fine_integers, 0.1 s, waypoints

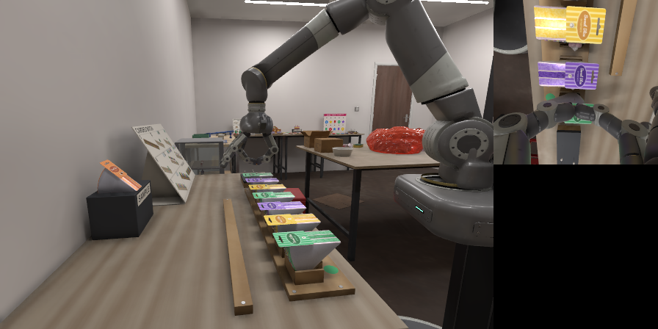R 579 -149 912, 2 0 -100, 95 31 2, 0, tips 0 -14 158, 30 113 166, 0 7 161, -30 112 166. Base. Camera 453 682 1071, 18 -96 -19, -98 -18 -1
57868,-14876,91207,18332,25296,193,0,0,-1367,15837,3034,11293,16595,0,745,16067,-3034,11246,16624,0,0,0

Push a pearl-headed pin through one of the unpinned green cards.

52742,-1454,91365,18326,25519,174,0,0,-1152,15736,3034,11303,16584,0,430,15867,-3034,11259,16612,93,1,-1
